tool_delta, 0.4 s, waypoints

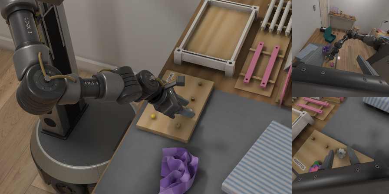R 66 1145 982, 64 74 20, 30 0 -95, 41. L 50 592 1234, -38 45 -81, -90 2 44, 110. Camera 1994, -4 74 67, 100 5 0

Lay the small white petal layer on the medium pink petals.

R499500501500500500477 L500500500
